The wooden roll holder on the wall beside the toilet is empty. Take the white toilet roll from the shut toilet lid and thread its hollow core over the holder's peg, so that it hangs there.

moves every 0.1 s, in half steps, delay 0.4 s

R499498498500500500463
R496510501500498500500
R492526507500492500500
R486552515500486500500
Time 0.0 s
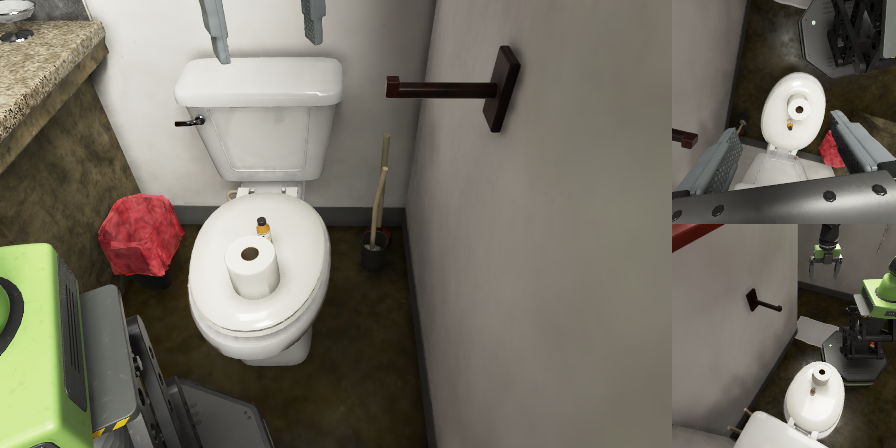C545 R483549368500600500410500457094e431479331

R480576520500482500500
R474594522500478500500
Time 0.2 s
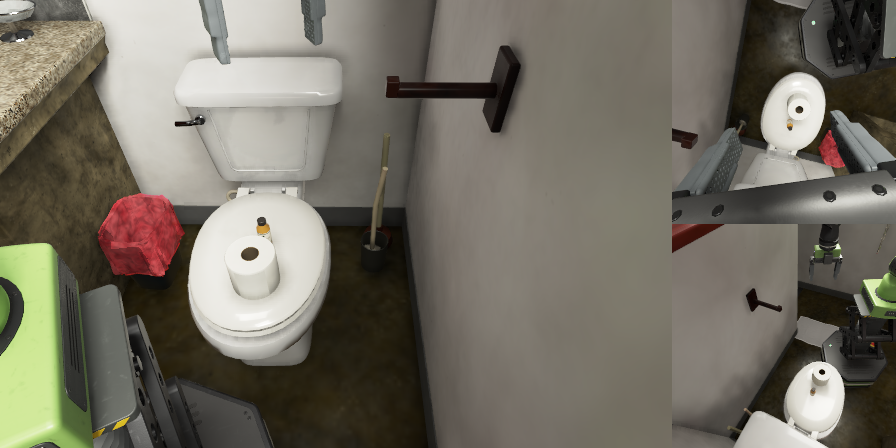C545 R483549368500600500410500456084e431479331

R474600525500474500500
R473604527500474500500
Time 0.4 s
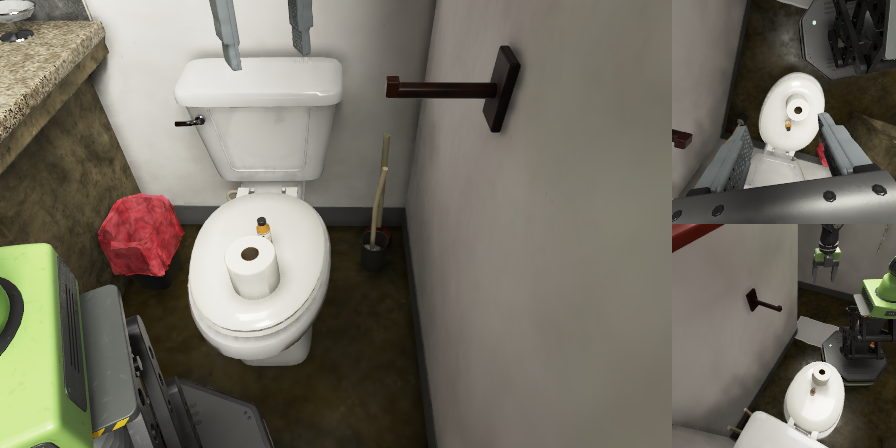C545 R481554370500600500412500452057e431480333

R473604527502474499500
R473604524502474499500
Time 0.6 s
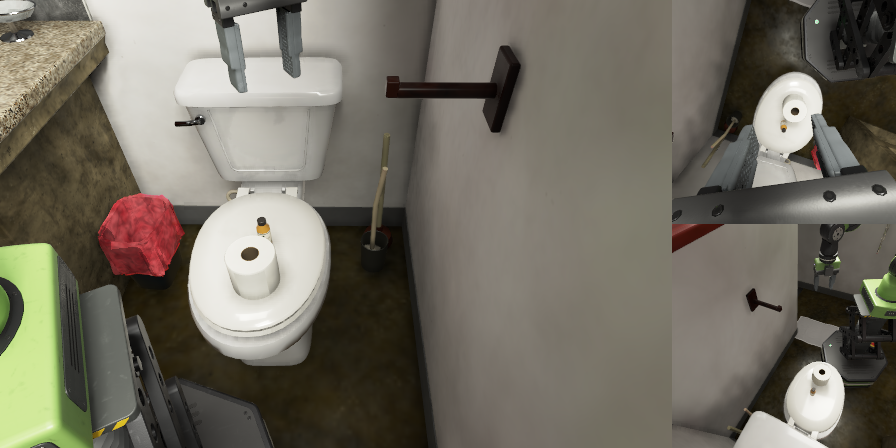C545 R479564372500600500416500445057e431481337

R473602524502474499500
R473604527500474500500
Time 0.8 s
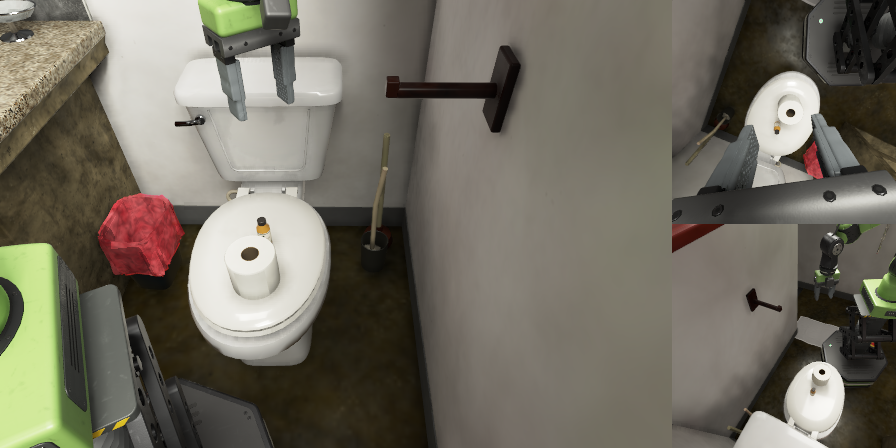C545 R476575375499600500422499437057e432484342

R473604527500474500500
R473602527500474500500
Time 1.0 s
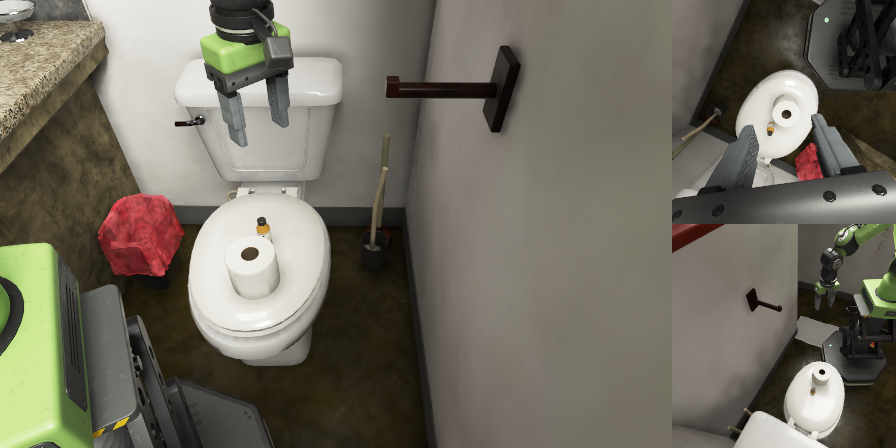C545 R474583377500600500426500432057e433486344

R473602527502474499500
R473602527502476499500
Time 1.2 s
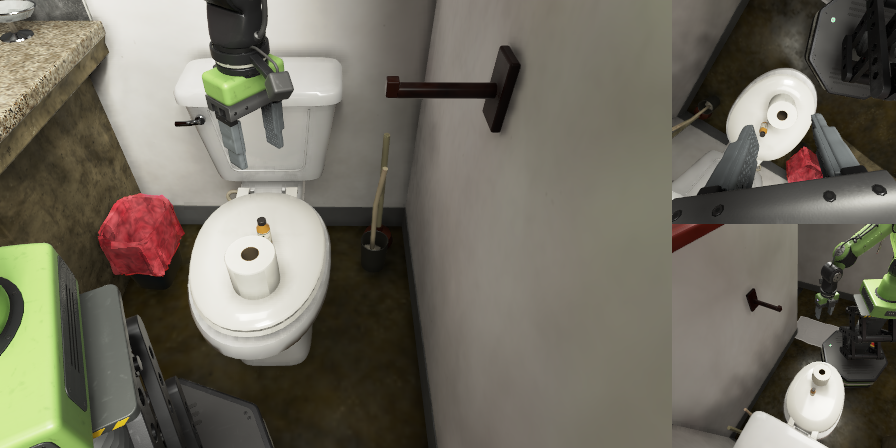C545 R472595380500600500433500426057e434490350

R471602525502476499500
R473602527500474500500
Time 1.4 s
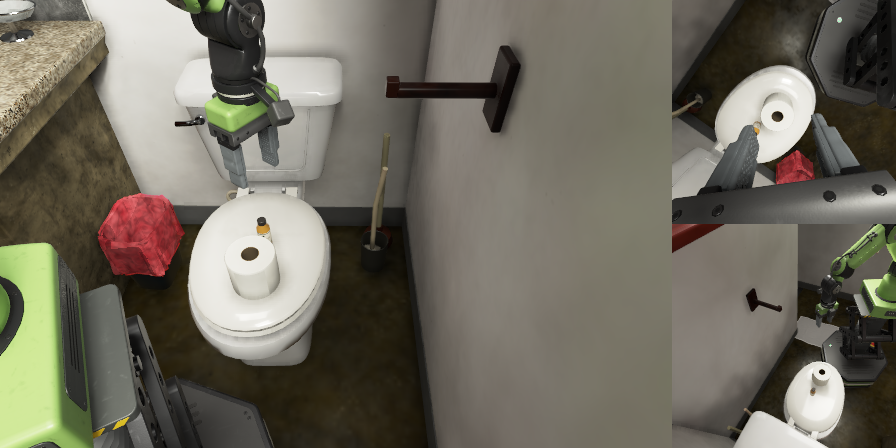C545 R468609384500600499443499418057e437499359

R473604527500474500500
R474604525503474500500
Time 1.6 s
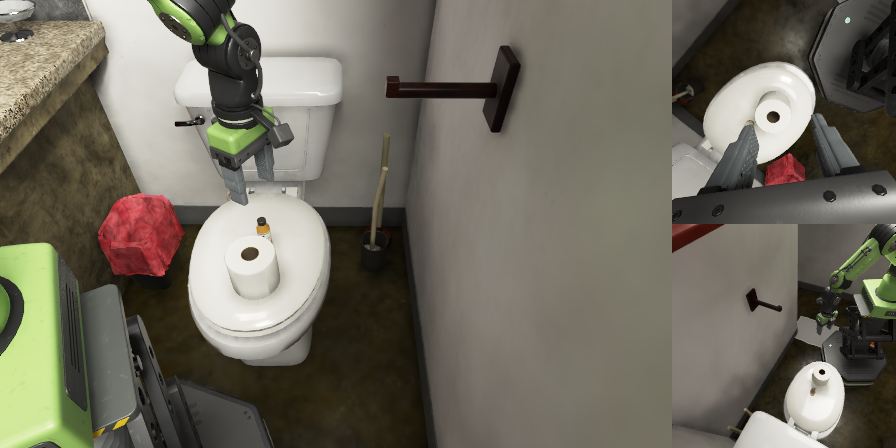C545 R465620387500600499450500413057e437507365

R473604524503474500500
R473602524502474499500
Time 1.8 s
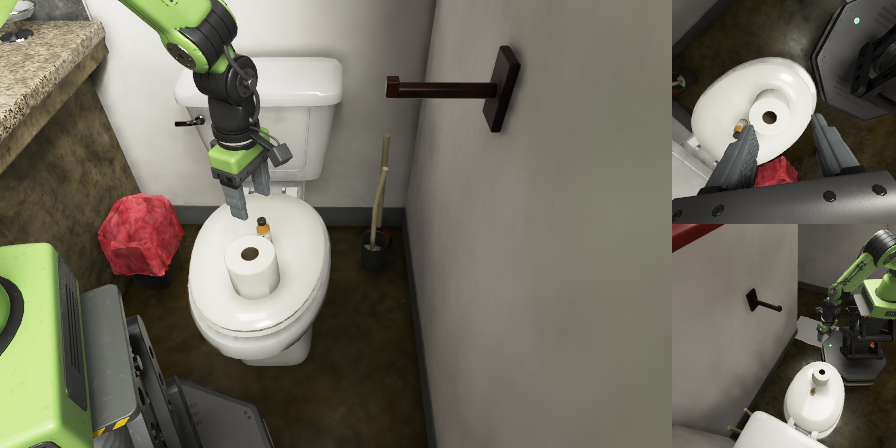C545 R463630389500600499458499409057e438515370

R473602527502474499500
R473600527502476499500
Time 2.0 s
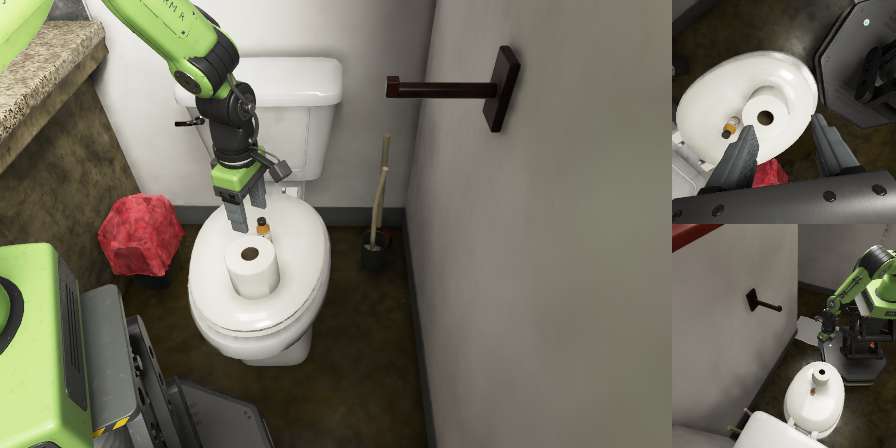C545 R460642392500600499467499406057e438525374

R476594524500476500500
R480576520500480500500
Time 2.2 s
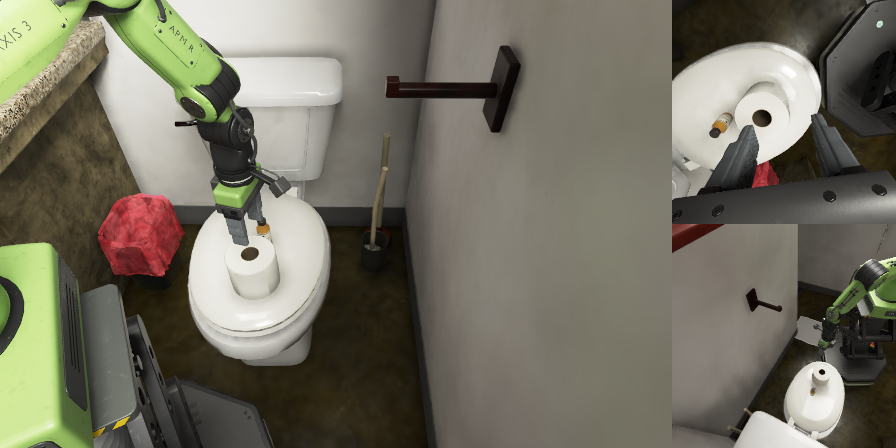C545 R457653395500600500476499403057e437535378

R485554513503486500500
R491530508503492500500
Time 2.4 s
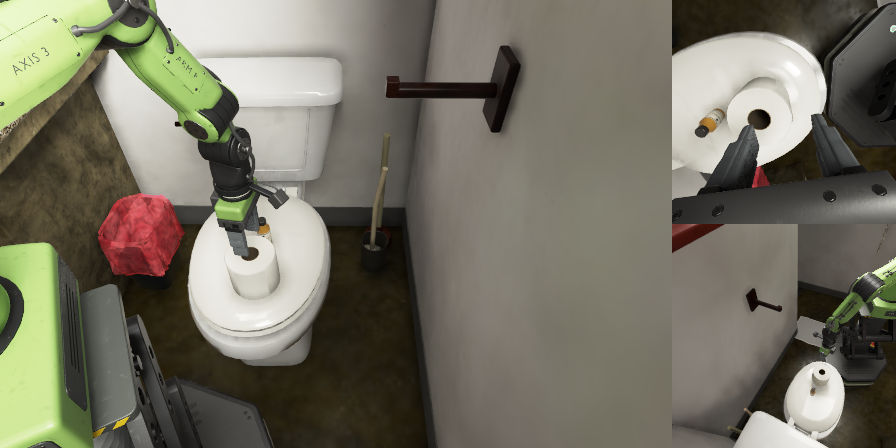C545 R455664398500600500485500401057e436546380

hold
R500500500
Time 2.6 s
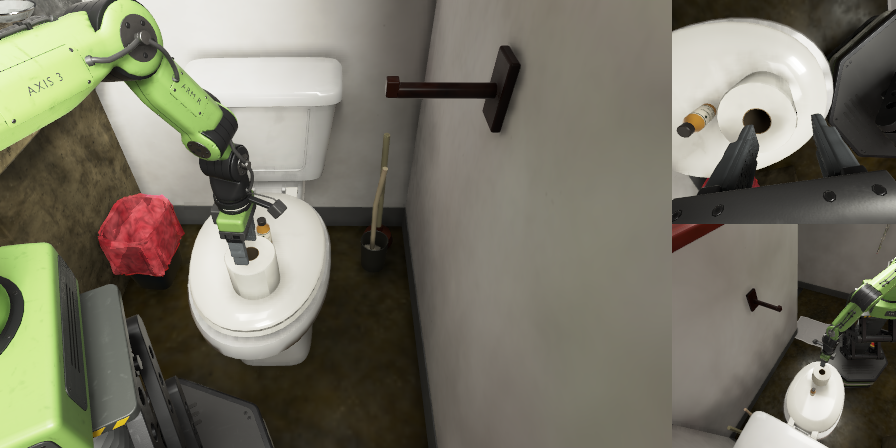C545 R453671400500600499491499400057e435551381

hold
hold
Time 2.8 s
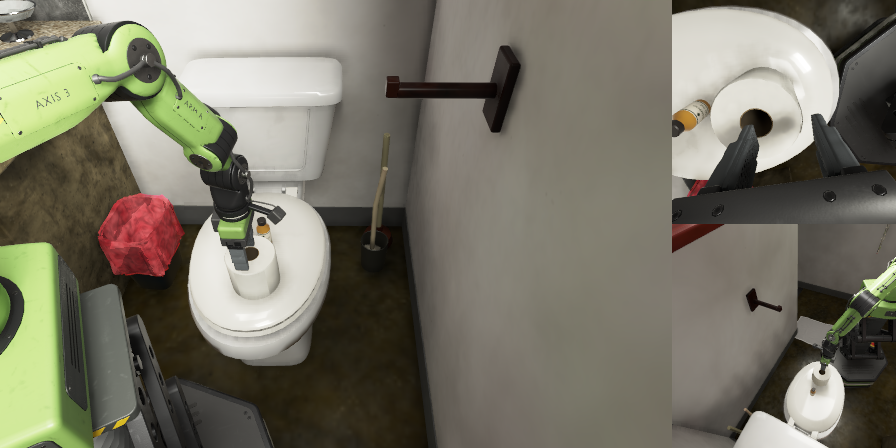C545 R451677401500600500496500400057e434559381

hold
hold
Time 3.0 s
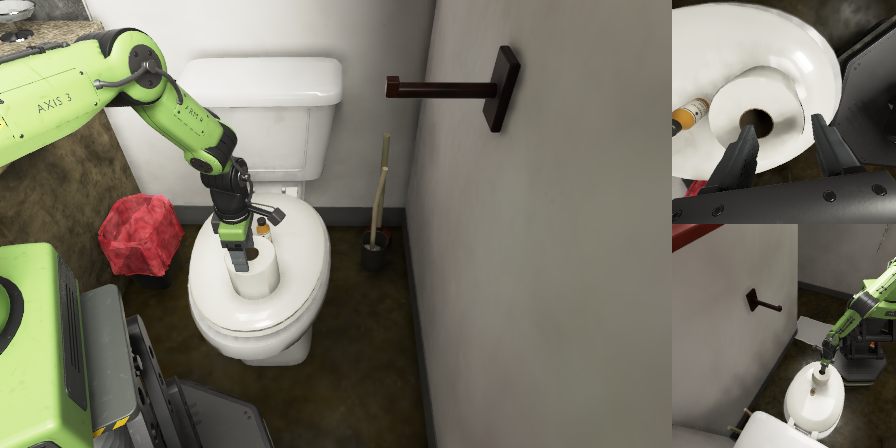C545 R451677401500600500496500400057e434559381

R502494499
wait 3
R499510496
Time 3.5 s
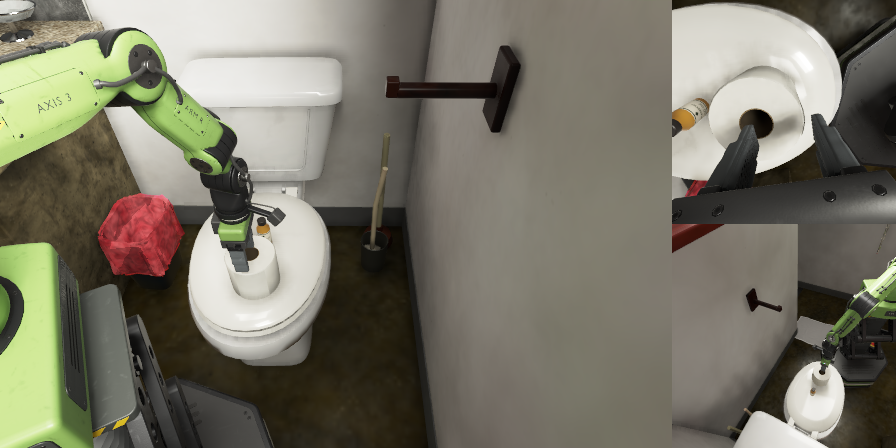C545 R451677401500600500496500400057e434559381

R498524494
R498532494
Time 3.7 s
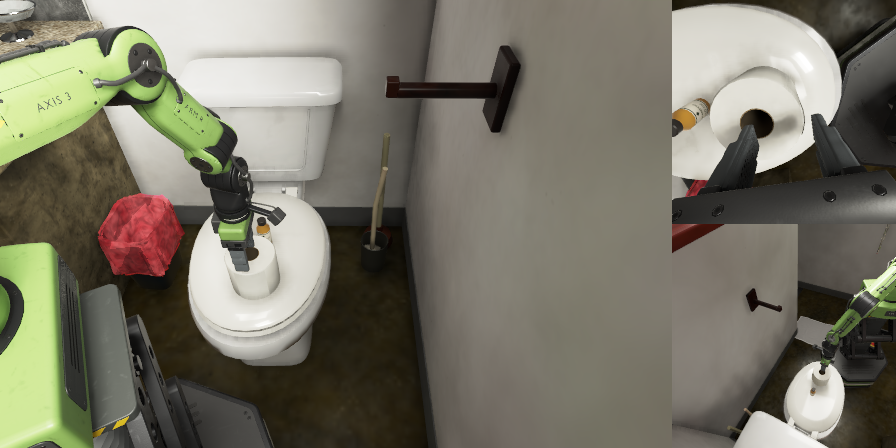C545 R451677401500600500496500400057e434559381

R499532496
R500530497
R499526498502500499497
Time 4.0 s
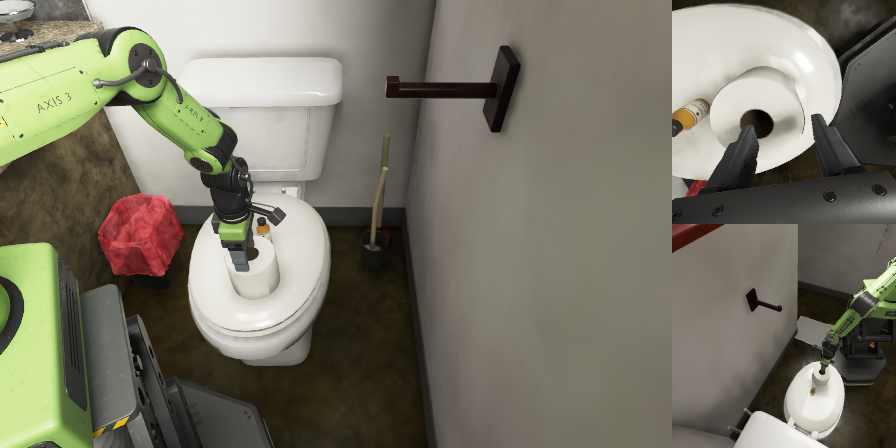C545 R451678401500600500496500400057e434561380

R499522498
R499520498
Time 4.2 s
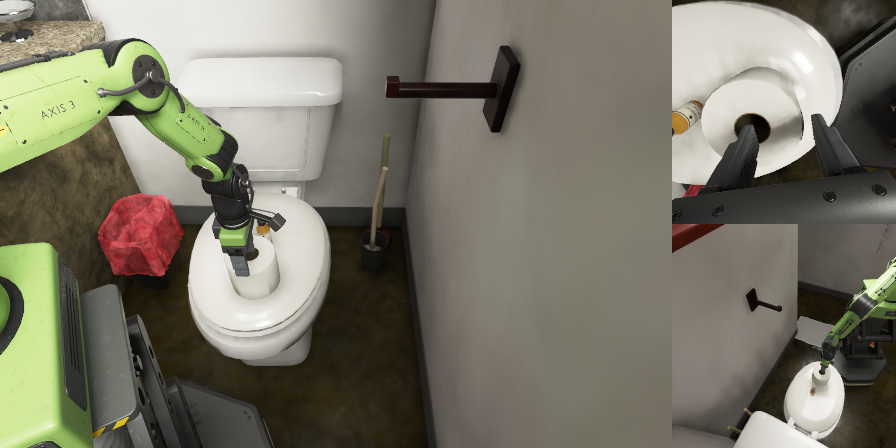C545 R451682401500600500496500400057e434565380

R502512499
R502502499500500500497
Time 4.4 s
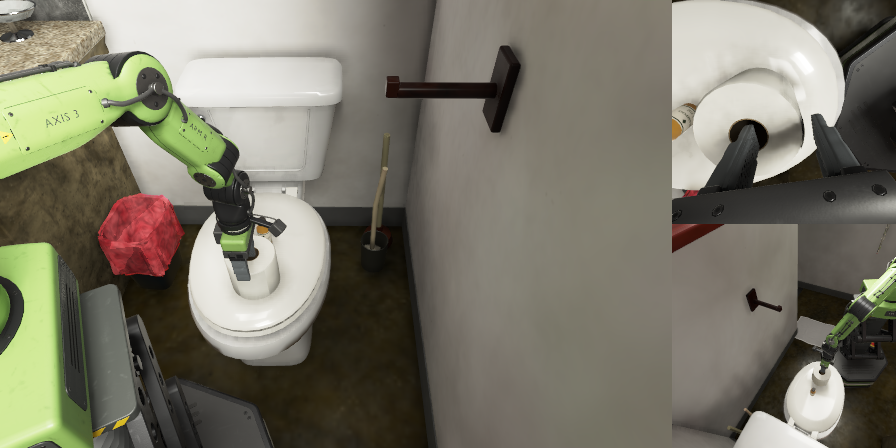C545 R451684401500600500496500400057e434567379

hold
R500496500500500500497
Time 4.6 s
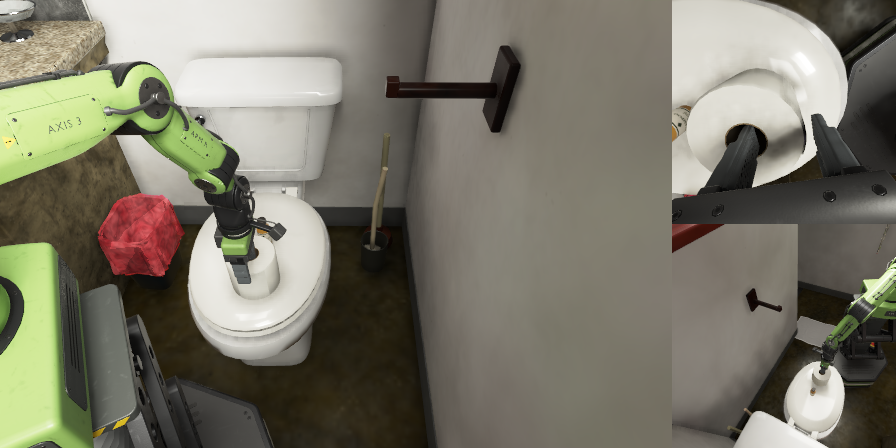C545 R451688401500600500496500400055e434571378

hold
R499498498500500500497
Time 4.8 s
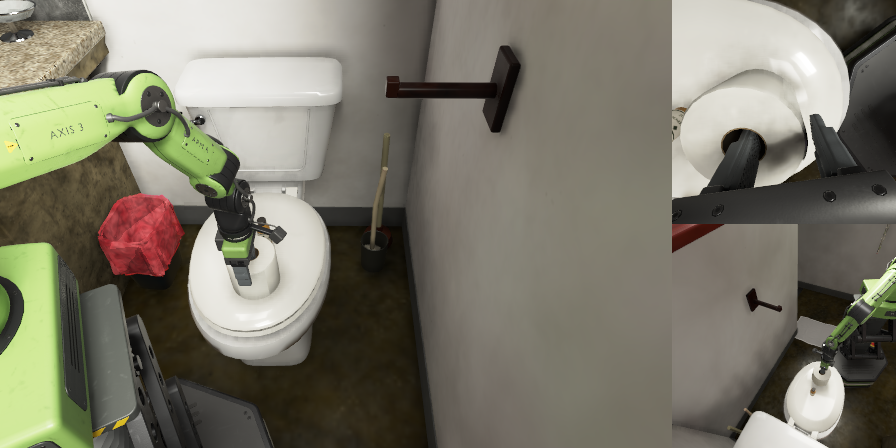C545 R451689401500600500496500400051e434572378

hold
R499498498500500500497
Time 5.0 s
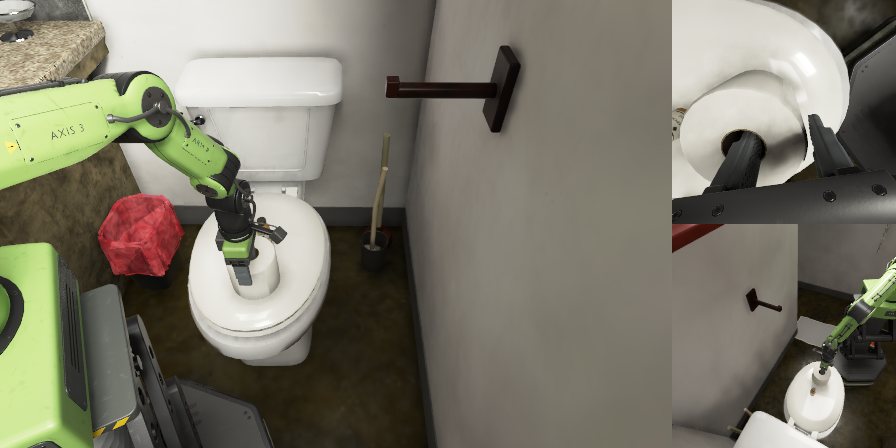C545 R451689401500600500496500400048e434572378

hold
hold
